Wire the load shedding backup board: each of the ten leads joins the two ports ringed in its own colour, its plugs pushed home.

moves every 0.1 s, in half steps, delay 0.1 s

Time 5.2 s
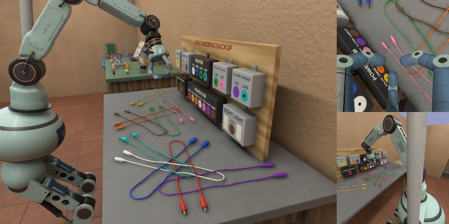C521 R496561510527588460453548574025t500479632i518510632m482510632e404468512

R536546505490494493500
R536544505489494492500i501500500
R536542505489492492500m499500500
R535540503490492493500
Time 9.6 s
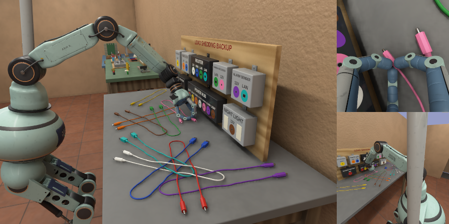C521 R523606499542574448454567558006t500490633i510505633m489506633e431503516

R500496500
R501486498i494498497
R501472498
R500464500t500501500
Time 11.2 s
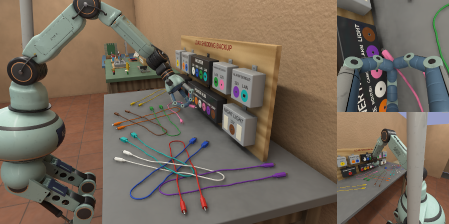C521 R518584485556574463440567544002t500493630i509504633m491504633e419481506

R484446431500458497500
R491444428501458496500
R499442427501456496500
R511440428499454494500
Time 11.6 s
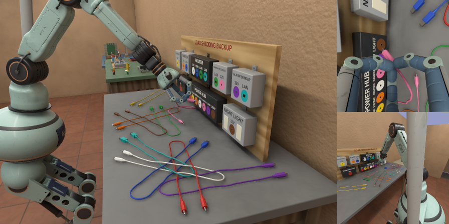C521 R516572470567573483431568523002t500493630i509504633m491504633e409470494

R523438432498452493500
R529440437498454493500
R533446445498456493500
R535456456499460494500
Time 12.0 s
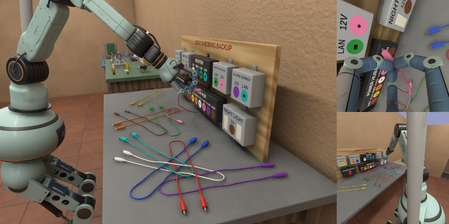C521 R521559456572570507430572497002t500493630i509504633m491504633e407469483

R538474473498470496500
R540492487498480496500
R539504501499488494500
R534508508499494494500
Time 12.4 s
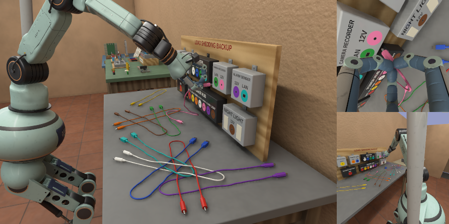C521 R530555452571568521435574482002t500493630i509504633m491504633e414477474

R521506506
R506502502
R502500501501500498500
hold
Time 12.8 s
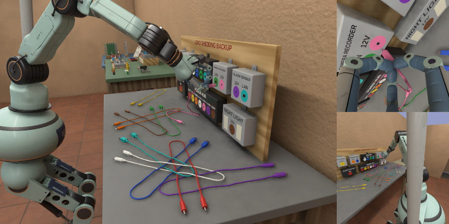C521 R532555453571567522436575481002t500493630i509504633m491504633e415479474

hold
hold
R506500502500498503500
R512502504499496504500
R516504505498494506500
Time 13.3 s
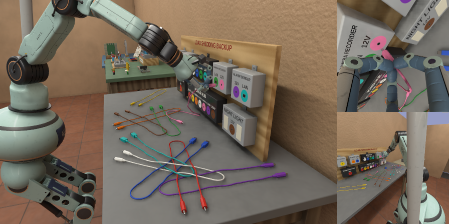C521 R533555453571567522436574481002t500493630i509504633m491504633e416479474

R516502505498494506500
R515502504
R513500502
R512498504
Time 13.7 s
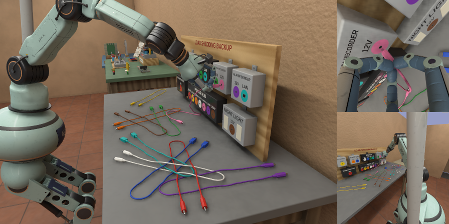C521 R537556454568570524434572477002t500493630i509504633m491504633e419484473

R512500504
R514500505
R514500505
R516500505
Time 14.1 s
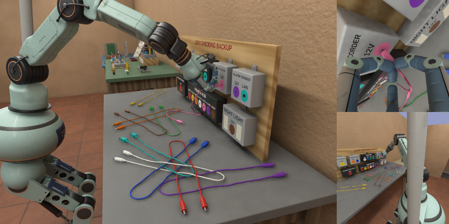C521 R538556454568570524434572477001t500494629i509505633m491504633e420485473

R518500506
R520500507
R520502507
hold
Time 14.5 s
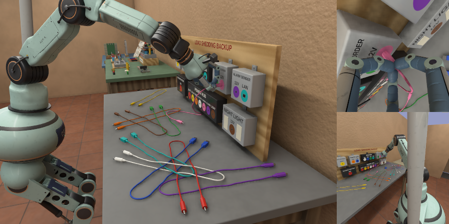C521 R540556454567570524434572477002t500495629i509506632m490506633e421487473

hold
R508504503
R500504503t500497501i494495495m507496494
R497504500t500490503i503500499m498501498
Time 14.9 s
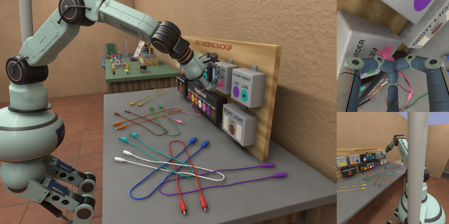C521 R540556454568570524434572478002t500495629i509506632m490505633e421486473

R496502499t500484505i509504501m492505500
R493496500t500485505i510506501m491507501
R490490497t500490502
R485480496t500497500i503502500m497502500
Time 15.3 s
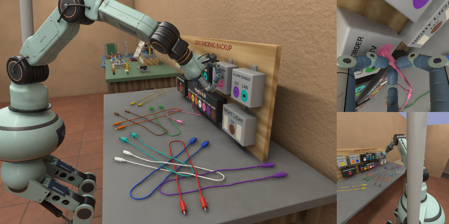C521 R539556455568570524434572477020t500481633i515508632m485509632e420485473

R482470494t500500499
R482458494498502499500
R480450497498504496500
R471462509500510497500
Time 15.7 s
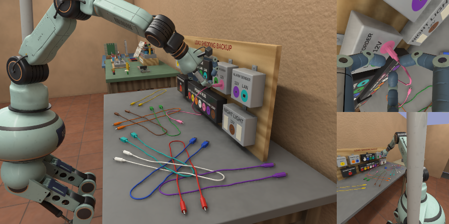C521 R535549453568569523435572478027t500478632i519510632m482511632e416480474

R461480519500518500500
R453506530502526501500
R446528539505532504500
R438542546505536504500
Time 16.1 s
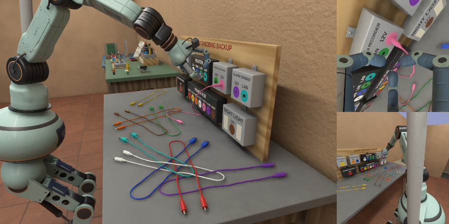C521 R526546458572568512433573489026t500478632i519510632m482511632e405467483

R433550550505540504500
R433560557505544506500
R435570561505548506500
R439582569504550508500
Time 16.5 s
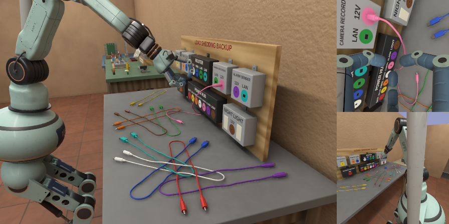C521 R512557469571570492431571514026t500478632i519510632m482511632e398461493

R443592573504550511500
R457594575503548512500
R475584576502546511500
R491574576501542508500
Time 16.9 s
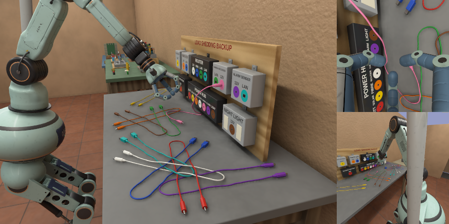C521 R502573482561575473436566538026t500478632i519510632m482511632e402464500

R501568573501538508500
R505562556500532507500
R510560540500526507500
R515550514499516504500
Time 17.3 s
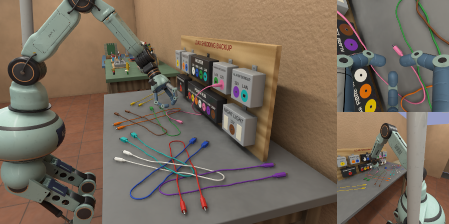C521 R500589497546578457446563556026t500478632i519510632m482511632e414476511

R516540492500508503500
R511522488500504500500
hold
hold
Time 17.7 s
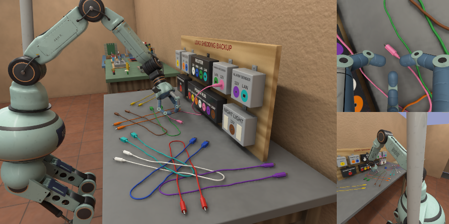C521 R503598498540579453449562560026t500478632i519510632m482511632e420484514

hold
R514502495500498500500
R526508489500496500500
R525520486
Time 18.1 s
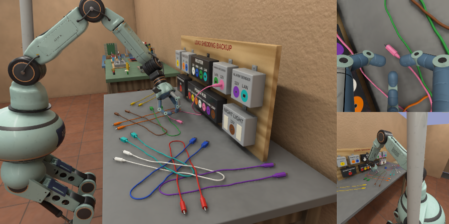C521 R505598497540579453449562560026t500478632i519510632m482511632e422485513

R517526488
R510526490
R506516495
R503510500
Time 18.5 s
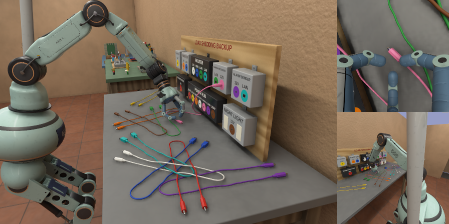C521 R508603495541579453448562559026t500478632i519510632m482511632e425489512

R502508501
R503508502
R503508502
hold
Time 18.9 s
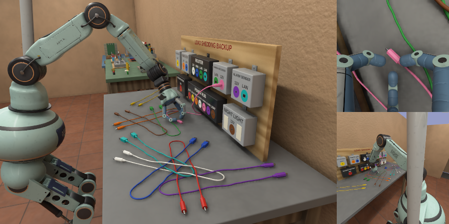C521 R509605495541579454448562559026t500478632i519510632m482511632e425491513

hold
hold
R498504499t500505500i495499500m504498500
R497504498
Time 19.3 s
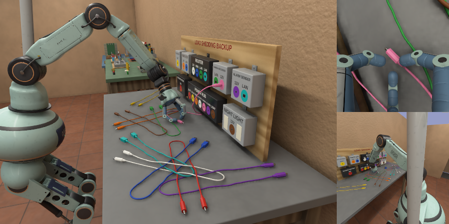C521 R509605495541579454448562559026t500478632i519510632m482511632e426491513

R498504496t500505500i496499500m504498500
R498506496t500504500i496499500m504497500
Rt500503500i496498500m504497500
Rt500504500m504498500
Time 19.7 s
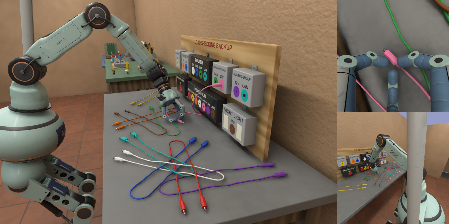C521 R508606494540579453448562559016t500484632i514508632m486508632e426491513

Rt500504500i496499501m504498500
Rt500504500i496499500m504498500
Rt500504500i496499500m504497500
Rt500504500i499501500m500500499
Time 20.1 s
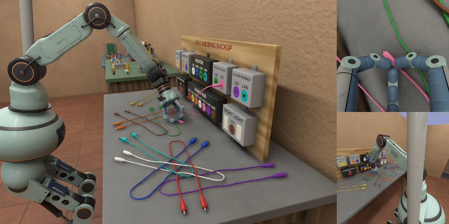C521 R508606494540579453448562559007t500489632i512505633m490506633e426491513

Rt500500499i498501500m502499499
R501502498t500502498i495499497m505497496
R501496498t500502498i493498496m507497496
R500486500
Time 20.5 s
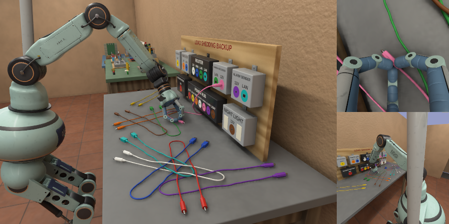C521 R508606494541579453448562559005t500492631i511505633m490504633e425491512

R500472500
R500464500
R500476500
hold
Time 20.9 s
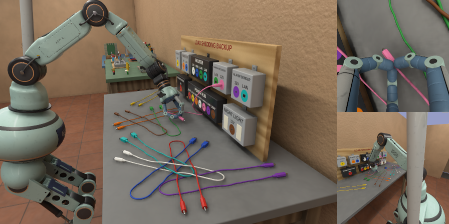C521 R508601494541579454448562559002t500493631i510505633m491504633e423487512

hold
R503478500501496498500t500502499i494498496m507498496
R504462498502490497500t500504498i491496493m510496493
R506466495503478500500t500505497i489495492m511495492
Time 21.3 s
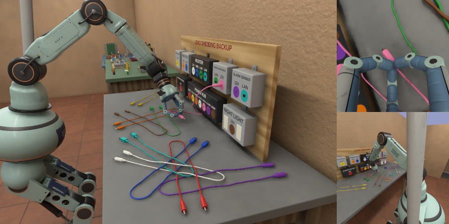C521 R508598494542579454448562559002t500493631i510505633m491504633e422486512

R512480494503468502500
R516488492505458504500
R516490492505452504500
R513488490503452502500
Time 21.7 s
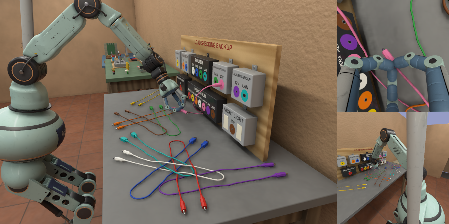C521 R511593493550580467435560547002t500494630i510504632m491504633e419480507

R513488490503452500500
R513490492501450496500
R513492492500450493500
R510494493502450491500
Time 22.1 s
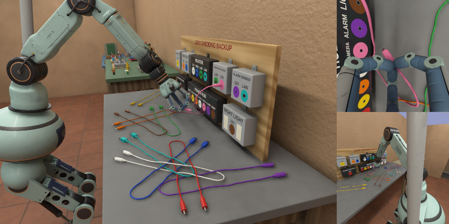C521 R514590492558580489422559521002t500494630i510504632m491504633e417477500

R509494492501452488500
R506494492499456484500
R508496493499462484500
R512500497499466484500
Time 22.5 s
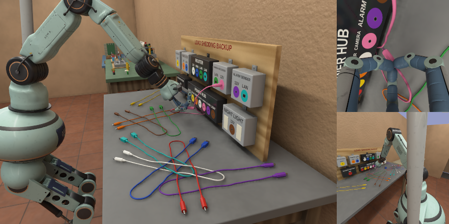C521 R517589491566574513427567490002t500494630i510504632m491504633e417478492

R518504499500472487500
R528508503500484490500
R531510508499494494500
R520508507500498497500
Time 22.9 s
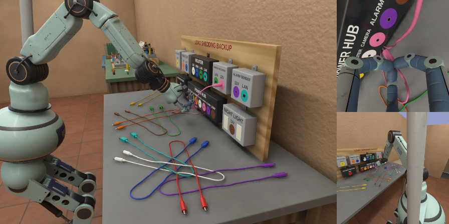C521 R521590491569569524435573478002t500494630i510504632m491504633e421482489

hold
hold
hold
hold
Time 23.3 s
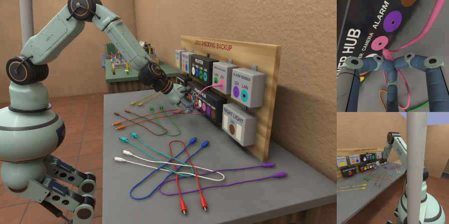C521 R523590492569568524436573477002t500494630i510504632m491504633e422483489

hold
hold
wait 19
R509502502501496498500
R516502502501494498500
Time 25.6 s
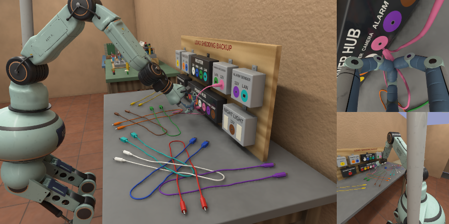C521 R523590492569568525436573477001t500494630i510504632m491504633e422484489

R516502502501496498500
R513500502
R512500504
R512500504
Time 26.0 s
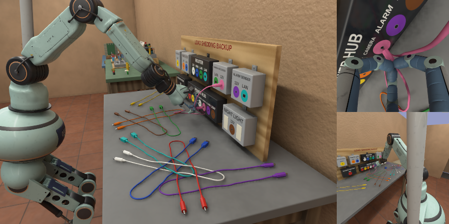C521 R526591493569567527437574476001t500494630i510504632m491504633e424486489

hold
hold
hold
R508498503
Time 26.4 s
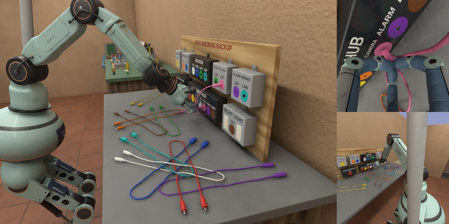C521 R527591493569567527437574476001t500494629i510505632m491504633e424486489

R514498505
R516500505
R516500505
R516500505
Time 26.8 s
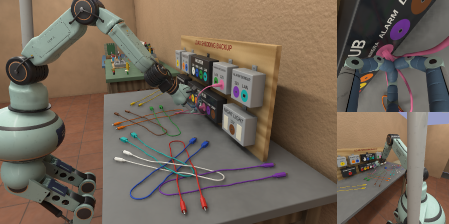C521 R529591493569567527437574476001t500495629i509505632m491505633e425487489

R518500506
hold
R516502505
hold
hold
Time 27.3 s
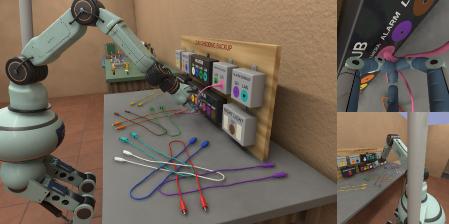C521 R530590493569567527437574476002t500496628i509507631m490506633e425487489

R508502503t500501500i491492494
R502502501t500497501i495495496m507495494
R498502499t500489503i503500499m498501498
R497500500t500484505i509504501m492505500
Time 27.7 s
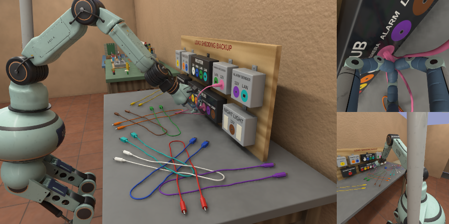C521 R529591493569567527437574476002t500494629i509506632m490505632e425487489

R494494498t500486504i510505502m491507501
R488490496i507504502m492505501
R484480495t500497500m497502500
R484470495
